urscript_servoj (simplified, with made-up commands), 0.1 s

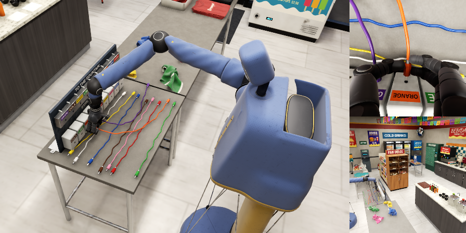R joints 93 18 -117 76 -63 5 61, 912 -90 51, 8 -1 -100, 2 100 -1, 8, tips 0 -17 157, 15 12 159, -15 16 160. Torso joints 763. Base. Camera 150 1082 1547, 16 -69 -71, -95 -30 8
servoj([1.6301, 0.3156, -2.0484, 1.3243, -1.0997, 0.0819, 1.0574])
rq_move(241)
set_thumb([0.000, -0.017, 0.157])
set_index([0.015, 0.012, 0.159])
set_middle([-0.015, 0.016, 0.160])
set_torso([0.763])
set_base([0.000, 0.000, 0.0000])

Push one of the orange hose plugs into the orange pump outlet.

servoj([1.6276, 0.3120, -2.0449, 1.3100, -1.1037, 0.0952, 1.0569])
rq_move(255)
set_thumb([0.000, 0.006, 0.142])
set_index([0.015, -0.008, 0.148])
set_middle([-0.015, -0.005, 0.148])
set_base([0.000, 0.000, -0.0001])
